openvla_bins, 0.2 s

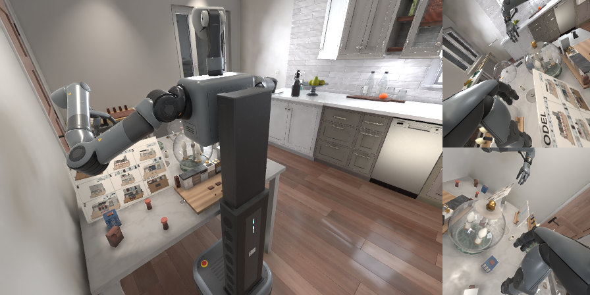R -102 -271 1301, 5 89 46, -92 22 -33, 74, tips 17 4 124, 28 93 126, 6 95 125, -13 40 67. L -562 -72 913, 4 88 46, -45 43 -78, 73, tips 17 -2 123, 28 -91 124, 6 -91 124, -13 -40 67. Base. Camera 1524, -5 -89 -45

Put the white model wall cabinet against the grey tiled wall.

133 147 142 127 108 118 165 128 130 128 128 125 128 128 121 128 128 128 128 128 128 128 128 128 128 194 128 128 128 128 128 128 128 128 128 128 128 128 128 128 128
